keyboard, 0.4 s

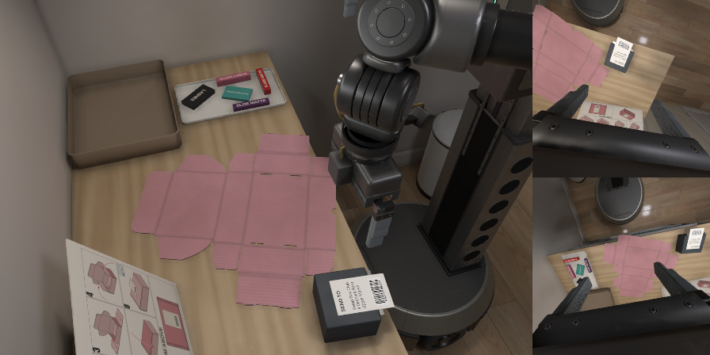R 123 482 879, 0 100 0, 29 0 -96, 110. L 113 557 423, 0 100 0, 29 1 -96, 110. Camera 1770, -2 76 65, 100 3 0

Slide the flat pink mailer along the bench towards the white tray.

R> s4 q1 L> d5 s4 q1
